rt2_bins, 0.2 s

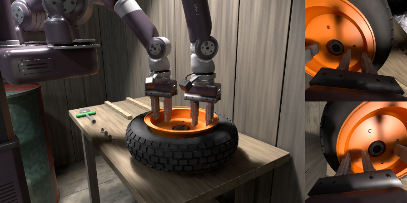R 346 -389 124, -1 1 -100, -31 95 1, 33. L 303 -259 125, 1 -1 -100, -30 95 -1, 33. Base. Camera -190 -807 380, 62 74 -27, 76 -65 -4

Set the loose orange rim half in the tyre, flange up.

0 128 129 122 128 128 127 160 128 129 122 128 128 128 160 128 128 128
